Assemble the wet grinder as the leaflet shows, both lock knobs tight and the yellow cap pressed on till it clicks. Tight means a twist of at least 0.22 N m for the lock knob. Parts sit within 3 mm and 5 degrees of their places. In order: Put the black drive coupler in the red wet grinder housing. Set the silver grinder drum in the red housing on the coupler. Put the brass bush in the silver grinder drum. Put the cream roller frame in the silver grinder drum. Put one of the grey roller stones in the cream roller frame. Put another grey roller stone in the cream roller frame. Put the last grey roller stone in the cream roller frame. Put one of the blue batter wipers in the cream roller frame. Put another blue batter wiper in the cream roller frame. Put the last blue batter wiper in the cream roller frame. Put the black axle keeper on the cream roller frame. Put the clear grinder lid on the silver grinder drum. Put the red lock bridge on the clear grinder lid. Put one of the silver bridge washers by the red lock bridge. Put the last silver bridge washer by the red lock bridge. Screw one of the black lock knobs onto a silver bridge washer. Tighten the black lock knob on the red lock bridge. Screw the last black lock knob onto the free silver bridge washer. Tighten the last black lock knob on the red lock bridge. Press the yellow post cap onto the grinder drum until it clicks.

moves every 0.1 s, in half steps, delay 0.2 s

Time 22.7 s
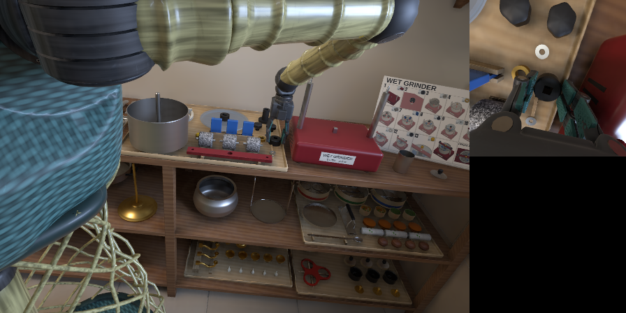C533 R557637508500600500599500490047e574513409

R497440492
R494422481
R489414463
R485414448
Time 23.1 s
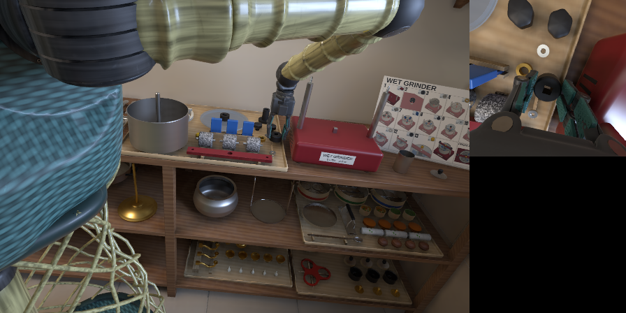C533 R556631507500600501599500490047e575508407

R492416438497498501500
R504420437
R529428445497498501500
R558436455e520474427
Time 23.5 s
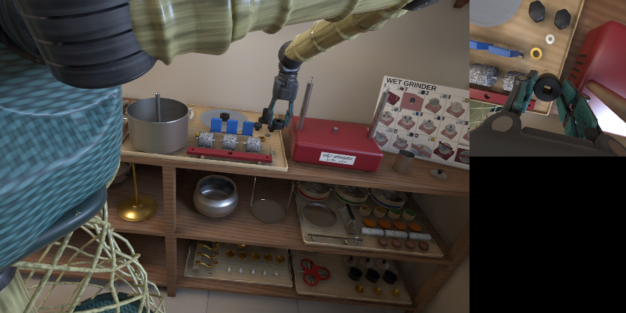C533 R554612497500600501600500491047e578495395

R581452471499498502500e519492438
R594468486500498500500e515504456
R601478498
R603484504498498499500
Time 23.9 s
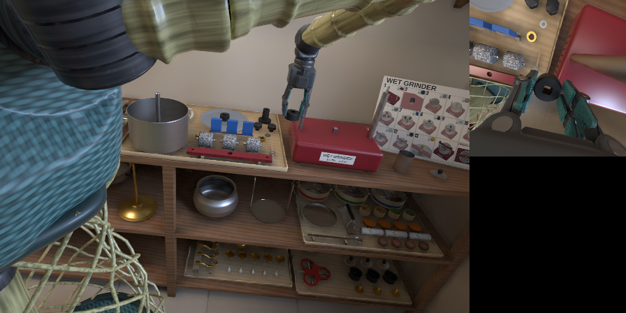C533 R565599487499600501600501492047e582489380

R602486505
R601490503501498498500
R597498503
R588508503
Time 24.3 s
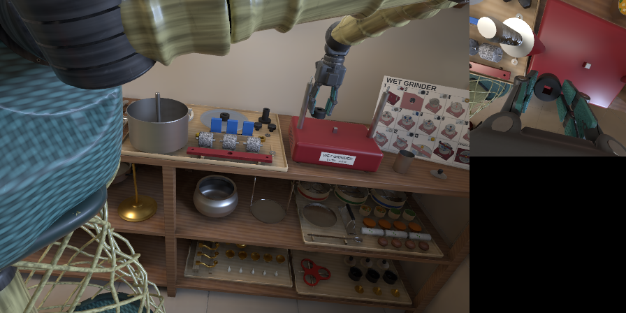C533 R587595486499600500600501493047e584491376

R562522506
R536536504
R516536503
R506528501
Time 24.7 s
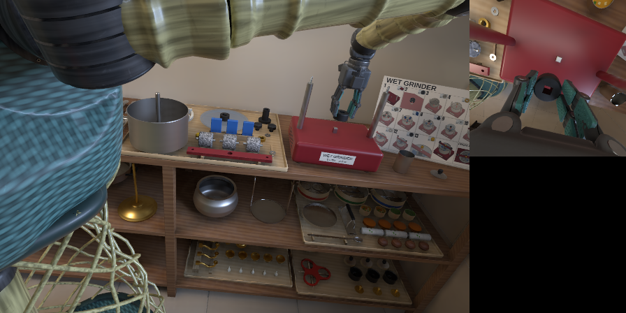C533 R606596487499600500600501494047e585496377

R500518500
R498512499
R497508501
R497506501
